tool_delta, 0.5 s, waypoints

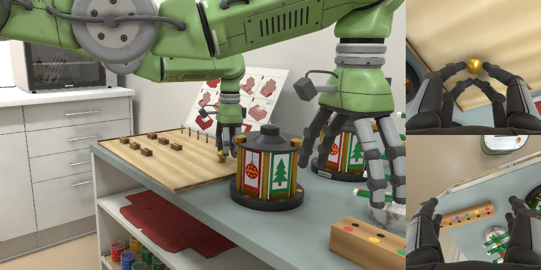R 201 177 467, 0 100 0, -34 0 94, 126, tips 18 -74 147, 18 74 147, -18 74 147, -18 -74 147. L 78 315 1008, 0 100 0, -19 0 98, 29, tips 19 24 147, 18 -21 147, -18 -7 147, -18 7 147. Base. Camera 353, 0 25 97, 100 -1 0

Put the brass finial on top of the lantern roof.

R500500500 L500498474500500499480t500479492i500527488m500523486r500477486 B500500500
